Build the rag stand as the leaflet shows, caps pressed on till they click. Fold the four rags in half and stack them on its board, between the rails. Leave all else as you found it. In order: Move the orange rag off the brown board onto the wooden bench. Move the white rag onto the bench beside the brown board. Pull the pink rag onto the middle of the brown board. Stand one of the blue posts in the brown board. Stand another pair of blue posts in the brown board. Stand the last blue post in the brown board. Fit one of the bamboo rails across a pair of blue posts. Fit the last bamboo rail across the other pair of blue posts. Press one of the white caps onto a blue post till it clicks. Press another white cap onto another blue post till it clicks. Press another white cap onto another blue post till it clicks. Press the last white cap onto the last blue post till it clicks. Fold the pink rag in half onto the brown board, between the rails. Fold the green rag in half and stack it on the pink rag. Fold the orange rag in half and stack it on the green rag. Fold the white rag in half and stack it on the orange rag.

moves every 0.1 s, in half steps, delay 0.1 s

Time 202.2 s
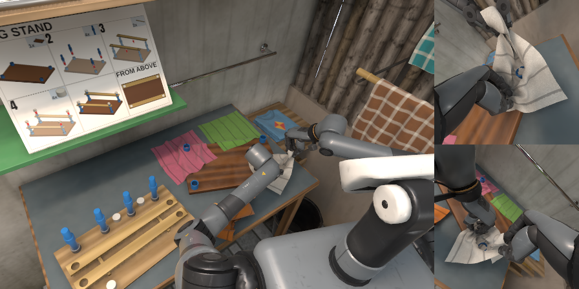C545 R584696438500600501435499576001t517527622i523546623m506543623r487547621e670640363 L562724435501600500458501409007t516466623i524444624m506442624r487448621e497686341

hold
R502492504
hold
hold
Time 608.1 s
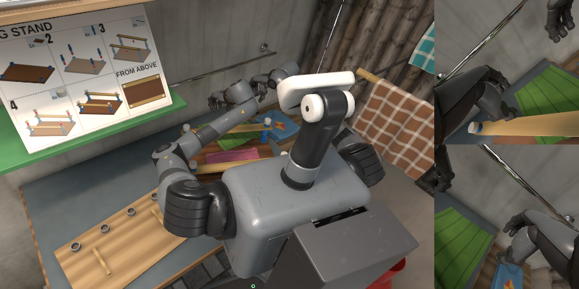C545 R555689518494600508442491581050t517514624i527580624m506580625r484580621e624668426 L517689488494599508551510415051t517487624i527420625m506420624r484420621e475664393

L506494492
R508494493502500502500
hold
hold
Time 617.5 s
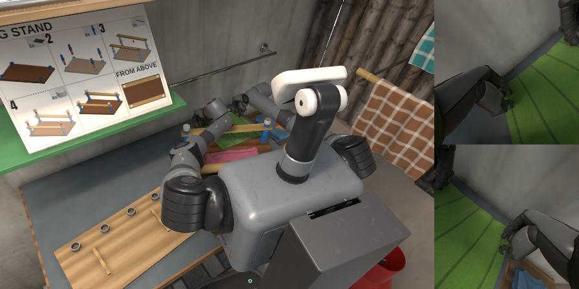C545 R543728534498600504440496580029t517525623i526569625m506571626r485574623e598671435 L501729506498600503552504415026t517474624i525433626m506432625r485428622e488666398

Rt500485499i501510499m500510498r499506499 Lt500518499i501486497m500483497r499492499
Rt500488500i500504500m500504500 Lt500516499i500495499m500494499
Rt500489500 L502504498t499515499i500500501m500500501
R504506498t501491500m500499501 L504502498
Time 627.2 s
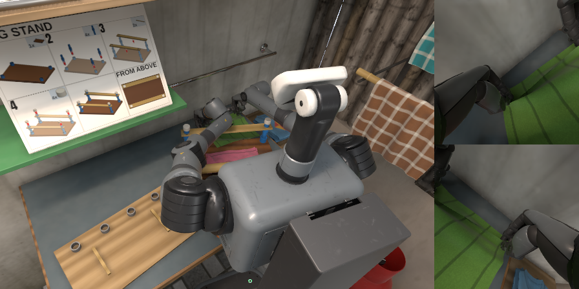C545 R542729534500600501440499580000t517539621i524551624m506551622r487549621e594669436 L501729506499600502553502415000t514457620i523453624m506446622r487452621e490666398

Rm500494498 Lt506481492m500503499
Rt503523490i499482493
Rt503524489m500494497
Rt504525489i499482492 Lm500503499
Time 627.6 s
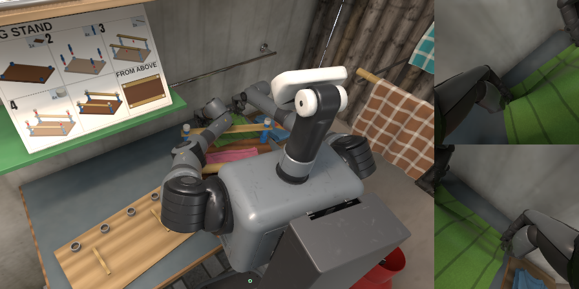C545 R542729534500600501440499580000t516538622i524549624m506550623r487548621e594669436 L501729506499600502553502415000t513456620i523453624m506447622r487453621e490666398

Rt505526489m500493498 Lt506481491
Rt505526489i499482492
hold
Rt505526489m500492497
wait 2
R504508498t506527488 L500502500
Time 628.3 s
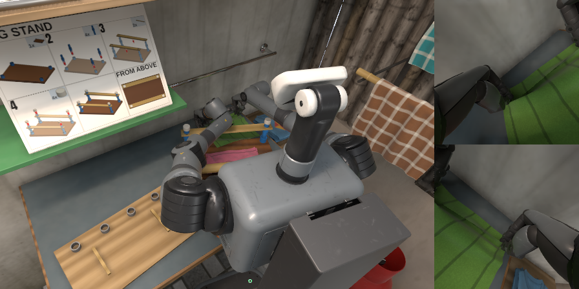C545 R542729534500600501440499580000t515538622i524548624m506550623r487548621e594669436 L501729506499600502553502415000t513456620i523453624m506447622r487453621e490666398

R506500498 L502494498
R508486497500500502500 L504480496
R510472493502500502500 L509466491m500504498
R511464489504500502500 L511462485500500502500
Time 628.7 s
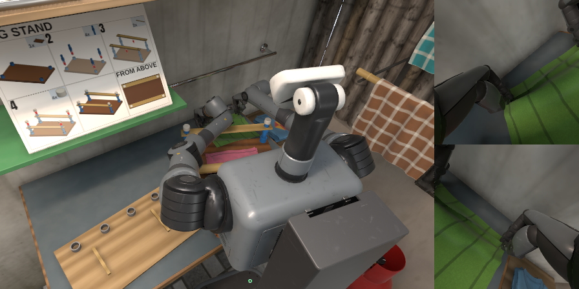C545 R543727534500600501440499580000t515539622i524549624m506550624r487548621e597670435 L501726506499600502553502415000t513456620i523453624m506446622r487453621e487666398

R511464487504500502500m500492496 L513464485502500502500
R511468489502500502500 L513468487504502502500
R504480494 L507482490
Li499512493r500496500
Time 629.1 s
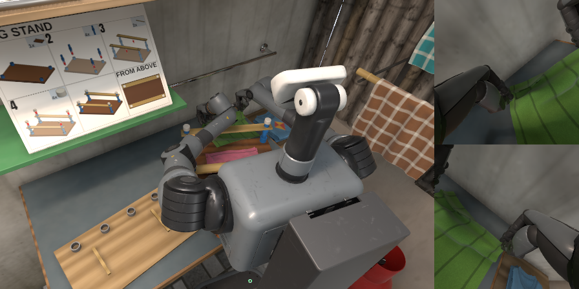C545 R545720532498600503440497580000t515539622i524549624m506550624r487548621e604671434 L504719503498600504552504415000t513456620i523453624m506446622r487453621e482668396

hold
R500500500 L500500500
hold
Lt506483492m500505498
hold
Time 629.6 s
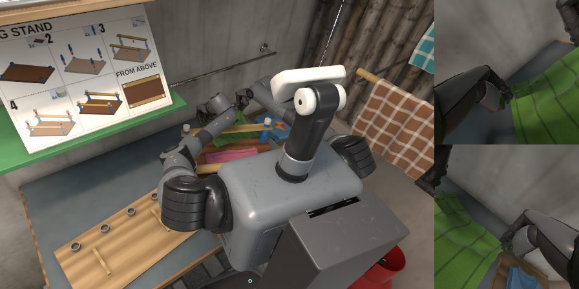C545 R545719531498600503440497580000t515539622i524549624m506550624r487548621e605671434 L504719503498600503552504415000t514454620i524451624m506446623r487449621e481668396

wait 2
L500502506500504500500t506485493i499513493m500505498r500499500
L499506514498508498500t505495498i500503498m500499500r499494500
L499510522496512498500t502511503i501490501m500492501r499490500
L496514526494514498500t501520504i502482502m500492501r499486500
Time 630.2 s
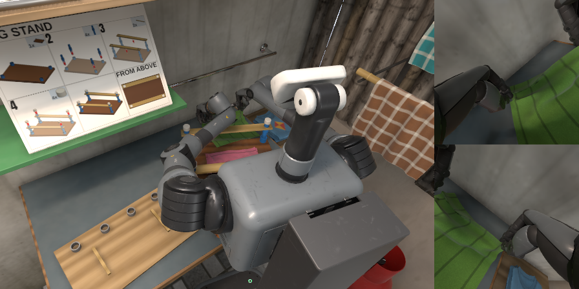C545 R545719531498600503440497580000t515539622i524549624m506550624r487548621e605671434 L504719504498600503550503413000t514454620i524450624m506445623r487447621e482667397

L496512528496516498500t501520504i501487501m500489501r499492500
L499510524496514498500t501512502i501490500r499493500
L499506516498510498500
L499504510500506498500
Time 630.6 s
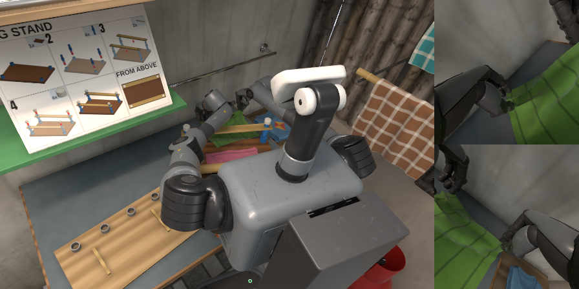C545 R545719532498600503440497580000t515539622i524549624m506550624r487548621e605671434 L504722510500600498539498408024t516474624i525433625m506433624r486433621e490661401

L498502506
hold
L500500500500500500500
L500500500
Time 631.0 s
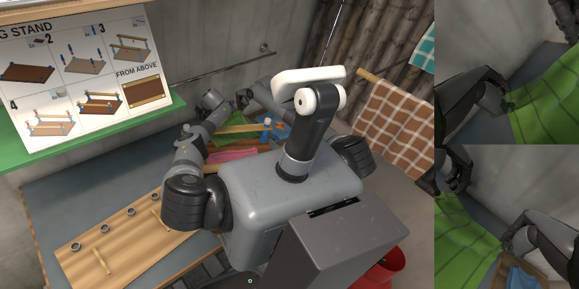C545 R545719532498600503440497580000t515539622i524549624m506550624r487548621e605671434 L503723511501600498537498407026t516475624i525432625m506432624r486432621e491660401

hold
hold
hold
L500504500e494496502
L500510500e498494502
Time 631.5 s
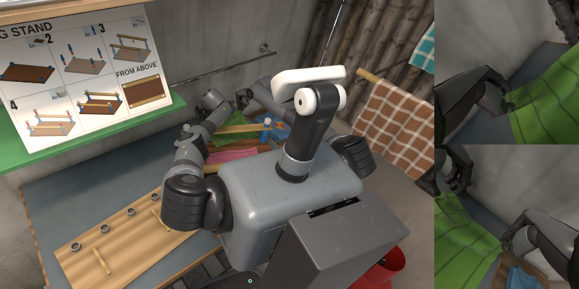C545 R545719532498600503440497580000t515539622i524549624m506550624r487548621e605671434 L503723511501600498537498407026t516475624i525432625m506432624r486432621e492660401

L498510500e502496502
L500510498e504498500
L500510498e504498500
L500512500e506498502
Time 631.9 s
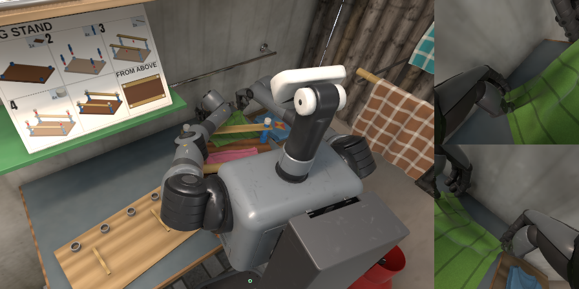C545 R545719532498600503440497580000t515539622i524549624m506550624r487548621e605671434 L503725511501600498537498407026t516475624i525432625m506432624r486432621e492659402

L500510500e508498502
L500510500e508498500
L500510500e510496501
L500510500e512498501
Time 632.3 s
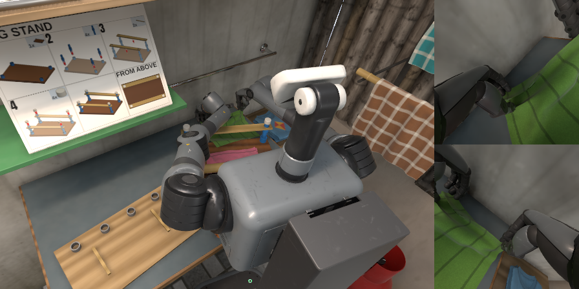C545 R545719532498600503440497580000t515539622i524549624m506550624r487548621e605671434 L503727511501600498537498407026t516475624i525432625m506432624r486432621e493659402

L502510500e516498501
L500510500e518496501
L500500498e496502500
Le488504499
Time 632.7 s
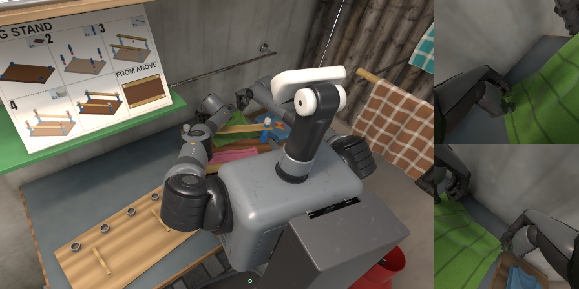C545 R545719531498600503440497580000t515539622i524549624m506550624r487548621e605671434 L503729511501600499537499407026t516475624i525432624m506432624r486432621e496658402

hold
hold
hold
hold
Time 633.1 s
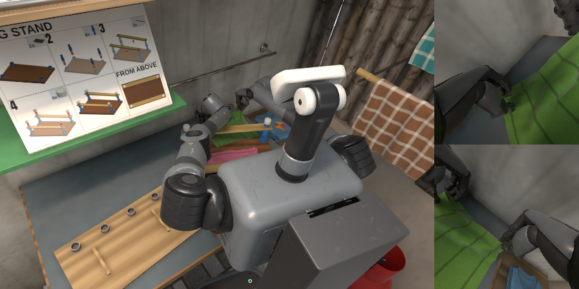C545 R545719532498600503440497580000t515539622i524549624m506550624r487548621e605671434 L503729511501600498537498407026t516475624i525432625m506432624r486432621e495658402

hold
L500502500
L500504500
L500506500
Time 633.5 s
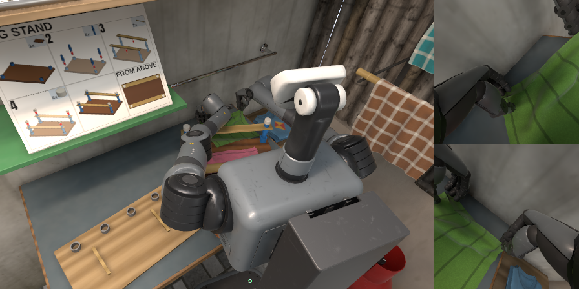C545 R545719531498600503440497580000t515539622i524549624m506550624r487548621e605671434 L503729511501600499537498407026t516475624i525432625m506432624r486432621e495658402

hold
hold
L500506498
Lm500499501
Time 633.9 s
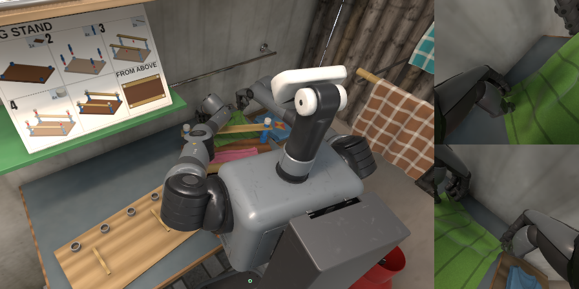C545 R545719531498600503440497580000t515539622i524549624m506550624r487548621e605671434 L503729511501600499537499407026t516475624i525433624m506432624r486432621e497658402

hold
Lt501500499
hold
Lt500495499i500502500m500503500r500504500
Lt500496500i500504500m500505500r500505500
Lr500505500
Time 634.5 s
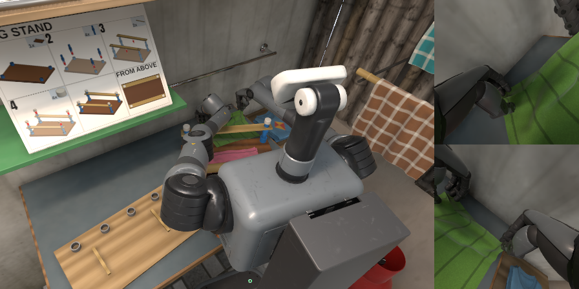C545 R545719531498600503440497580000t515539622i524549624m506550624r487548621e605671434 L503729511501600499537499407023t517472623i525433625m506433625r486434621e496658402

L500508498t500497501i500505500m500505500r500505500
L500508496i500505500m500505500r500505500
Lt500496500i499506500m500505500r500505500
L500508496t500494500i500502500m500505500r500506500
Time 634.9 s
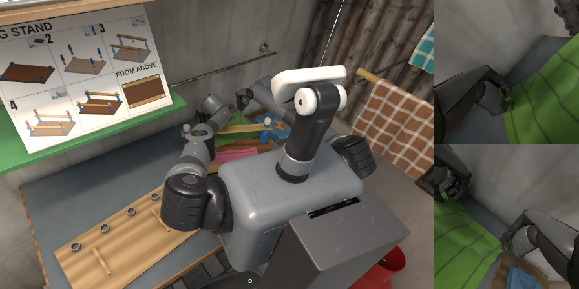C545 R545719531498600503440497580000t515539622i524549624m506550624r487548621e605671434 L503729511500600499537499407017t517470624i525435625m506438625r486440621e498658402

Lt500494500i500502499m500505500r500506500
L500508496t500495500m500505500r501506500
L500506496t500494499m500506499r501506500
Lt500494500m500504500r501506500
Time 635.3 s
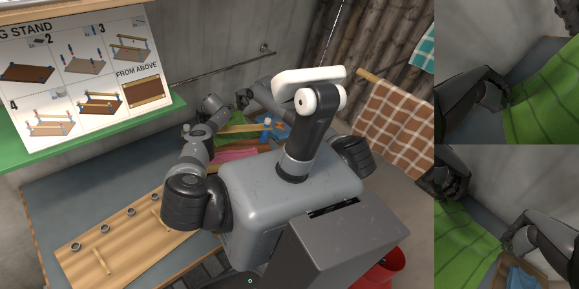C545 R545719531498600503440497580000t515539622i524549624m506550624r487548621e605671434 L503729511501600499537499407008t517464624i525435625m506443625r487447621e497658402

Lt500495500m500500499
L500508496t500495500
Lt500493500
Lt501487495i499507498m500505499r499495500
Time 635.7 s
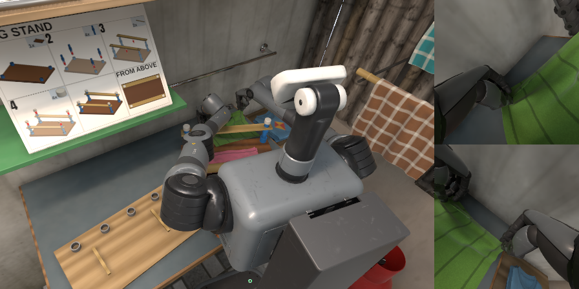C545 R545719531498600503440497580000t515539622i524549624m506550624r487548621e605671434 L503729511501600499537499407003t517460624i525436625m506444624r487452621e497658402

L498506498t503477489i499514495m500509497
Lt504469484i498518494m500512496r500497500
Lt504472485
L500506498
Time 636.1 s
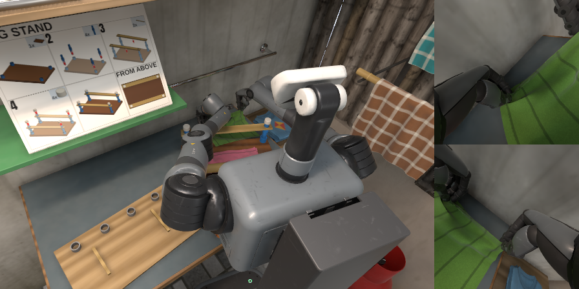C545 R545719531498600503440497580000t515539622i524549624m506550624r487548621e605671434 L503729511501600499537498407000t517454623i525441624m506445625r487448621e496658402

L500508498m500511495
hold
hold
hold
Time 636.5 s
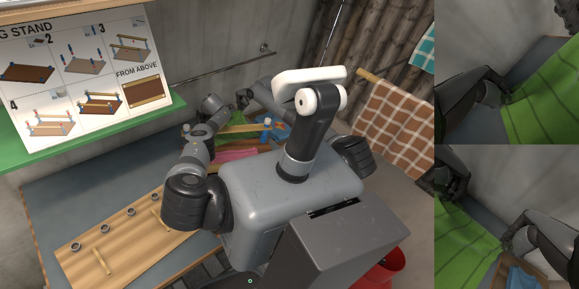C545 R545719531498600503440497580000t515539622i524549624m506550624r487548621e605671434 L503729511500600499537499407000t517454623i525441624m506445625r487449621e498658402

R500498500 L500500496
R500494500 L500492494500498500500
R502490498 L502482492502496500500e438504498
R502488496 L505472488506494502500
